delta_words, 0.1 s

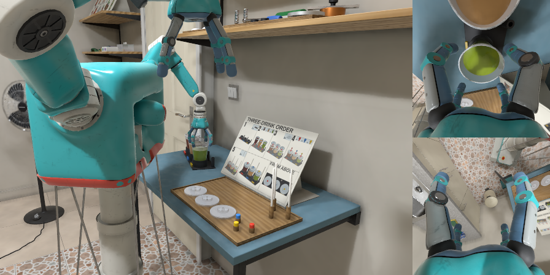R -19 22 531, 0 100 0, 62 0 78, 126, tips 0 -73 123, 72 0 123, 0 72 123, -72 0 123. L -29 422 1506, 0 100 0, 51 0 86, 100, tips 0 57 123, 57 0 123, 0 -57 123, -57 0 123. Base. Camera 549, 0 25 97, 100 0 0

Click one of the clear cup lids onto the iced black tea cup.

R right 0r500500500 L right 2 up 11 near 6 close 20t500487500i489500500m500510500r510500500 B500500500
